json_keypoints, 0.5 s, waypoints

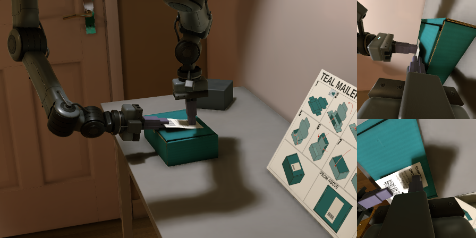R 433 -48 89, 2 0 -100, 99 -14 2, 0. L 348 -49 92, 98 3 -17, -17 0 -99, 0. Base. Camera -63 -1580 706, 27 90 -36, 95 -30 -4
{"right": {"points": [430.6, -48.2, 209.1, 422.8, -46.9, 88.9, 442.6, -49.7, 89.3]}, "left": {"points": [229.6, -53.0, 112.7, 346.0, -49.4, 82.3, 349.5, -49.3, 102.3]}, "base": [0.0, 0.0, 0.000]}

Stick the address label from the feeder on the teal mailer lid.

{"right": {"points": [434.7, -47.8, 191.5, 423.3, -46.8, 71.6, 443.1, -49.6, 71.4]}, "left": {"points": [230.1, -53.1, 113.1, 345.1, -49.6, 74.7, 351.3, -49.5, 110.5]}}
